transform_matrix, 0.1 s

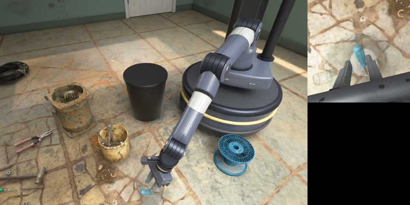R 724 -255 121, 29 -33 -90, -73 -68 1, 32. Camera 1074 -112 889, -72 -26 -64, -34 94 0
matrix: 0.614 -0.732 0.295 0.724 -0.654 -0.681 -0.329 -0.255 0.442 0.009 -0.897 0.121; gripper: 0.032

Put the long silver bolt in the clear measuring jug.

matrix: 0.614 -0.732 0.294 0.717 -0.655 -0.681 -0.328 -0.248 0.441 0.009 -0.897 0.161
